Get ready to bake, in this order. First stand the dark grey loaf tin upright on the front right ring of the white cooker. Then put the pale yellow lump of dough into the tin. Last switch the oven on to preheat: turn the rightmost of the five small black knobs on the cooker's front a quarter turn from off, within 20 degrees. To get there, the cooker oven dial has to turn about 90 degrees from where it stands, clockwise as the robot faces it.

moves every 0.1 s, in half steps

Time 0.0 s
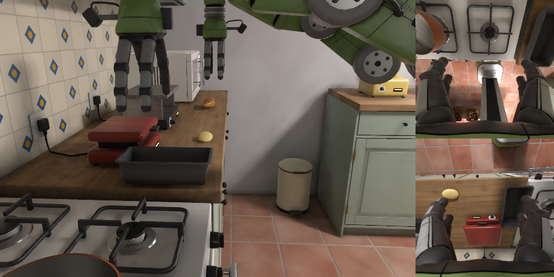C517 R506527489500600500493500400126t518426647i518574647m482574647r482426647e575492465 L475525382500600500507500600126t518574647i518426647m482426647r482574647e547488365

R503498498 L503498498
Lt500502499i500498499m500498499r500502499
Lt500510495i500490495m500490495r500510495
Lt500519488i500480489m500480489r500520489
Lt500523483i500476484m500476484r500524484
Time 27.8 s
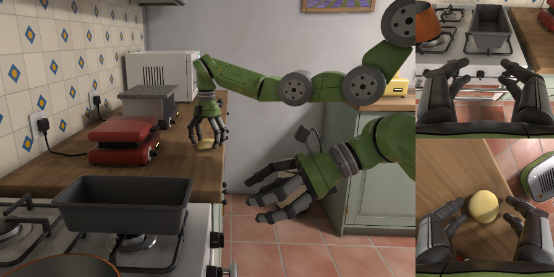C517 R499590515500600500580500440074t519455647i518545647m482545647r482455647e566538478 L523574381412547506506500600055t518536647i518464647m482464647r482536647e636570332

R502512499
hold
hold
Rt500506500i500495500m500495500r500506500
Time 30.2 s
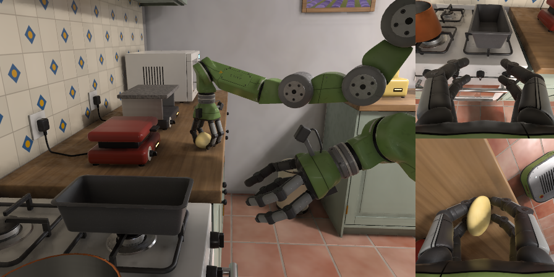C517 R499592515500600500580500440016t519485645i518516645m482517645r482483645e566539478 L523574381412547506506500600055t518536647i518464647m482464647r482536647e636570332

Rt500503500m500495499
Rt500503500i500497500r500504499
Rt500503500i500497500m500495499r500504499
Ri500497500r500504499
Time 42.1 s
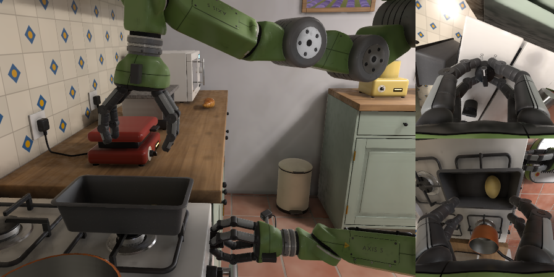C517 R470546389488599496599512493090t519447647i518553647m482553647r482447646e546505419 L505614407400500507501598522010t520512645i518486645m482485645r482515645e613579351

L503498501436500505500
L503498501464500502500
L503498501487500501500
hold
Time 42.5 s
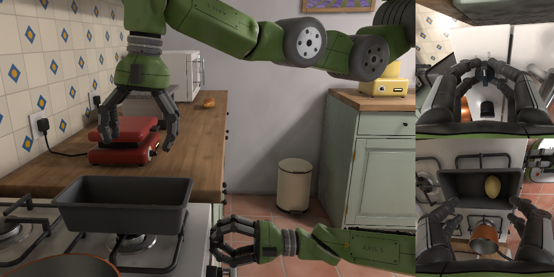C517 R469546389488599496599512493090t519447647i518553647m482553647r482447646e546505419 L505614407400500507500600491010t520512646i518486645m482485645r482515645e613579351

hold
Lt499490495i500517493m500517493r500483493
Lt499497497i500508496m500508496r500492496
Lt499512500i500492500m500492500r500508500
Lt499521501i500480501m500481501r500519501
Lt499522502i500478502m500478502r500521502
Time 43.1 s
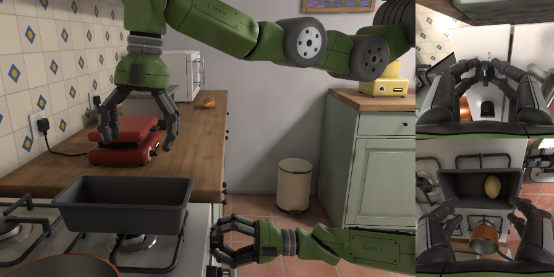C517 R470546389488599496599512493090t519447647i518553647m482553647r482447646e546505419 L505614407400500507500600491026t519523646i518480645m482479646r482521645e613579351

Li500483501m500484501
Lt499505500i500493500m500491500r500507500
Lm500495500
Lm500499500
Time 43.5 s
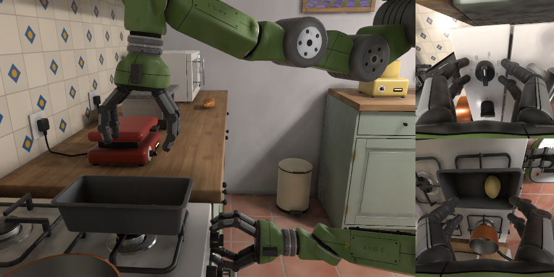C517 R470546389488599496599512493090t519447647i518553647m482553647r482447646e546505419 L505614407400500507500600491055t518536646i518464646m482463646r482536646e613579351

Lm500501500
L503498501
L510498501
L522500499
L547500498
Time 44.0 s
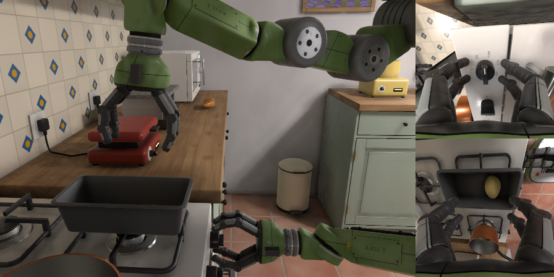C517 R469547389488599496599512493090t519447647i518553647m482553647r482447646e546505419 L507614407400500507500600491055t518536646i518464646m482464647r482536646e614579350

L571500495
L580498495
L578498494
L562500496
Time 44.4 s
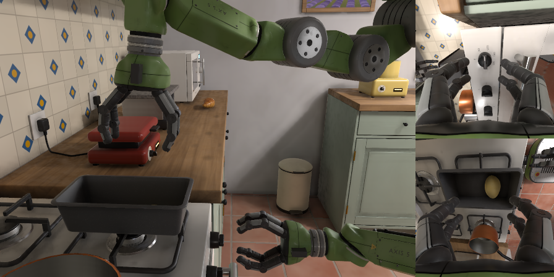C517 R470546388488599496599512493090t519447647i518553647m482553647r482447646e546505419 L522614406400500507500600491055t518536646i518464646m482464647r482536646e618578342

L546500496
L525498499
hold
hold
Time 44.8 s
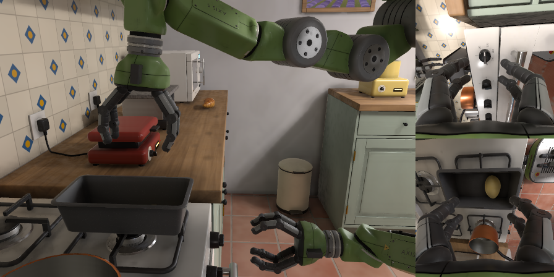C517 R470547388488599496599512493090t519447647i518553647m482553647r482447646e546505419 L528614405400500507500600491055t518536646i518464646m482464647r482536646e618578339

hold
hold
hold
hold
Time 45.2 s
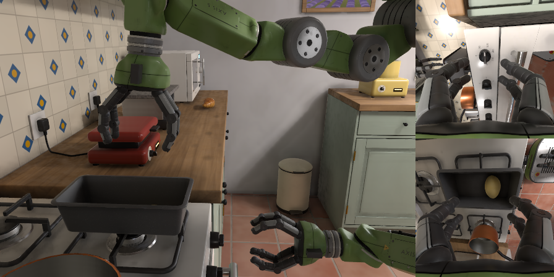C517 R470546388488599496599512493090t519447647i518553647m482553647r482447646e546505419 L528614405400500507500600491055t518536646i518464646m482464647r482536646e618578339

hold
hold
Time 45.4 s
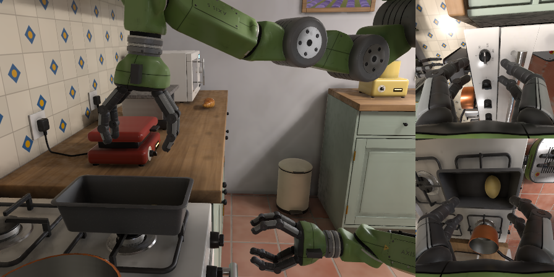C517 R470546388488599496599512493090t519447647i518553647m482553647r482447646e546505419 L528614405400500507500600491055t518536646i518464646m482464647r482536646e618578339

L503500501
done
